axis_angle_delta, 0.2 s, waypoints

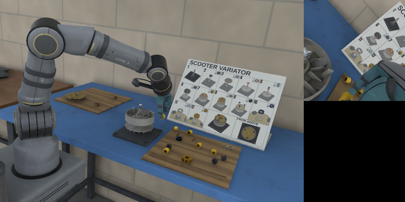R 374 -282 110, 1 -1 -100, 100 -3 1, 2, tips 13 28 104, 13 50 105, 5 37 56. Base. Camera -437 -614 456, 86 40 -32, 45 -89 9

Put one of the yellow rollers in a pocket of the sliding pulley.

position: -0.2 4.2 0.8; rotation: 0.32 0.34 0.88 2.4; gripper: 0.0; thumb: 0.1 0.9 -0.3; index: 0.1 -0.9 -0.3; middle: 0.0 0.0 -0.1
base: 0.0 0.0 0.0
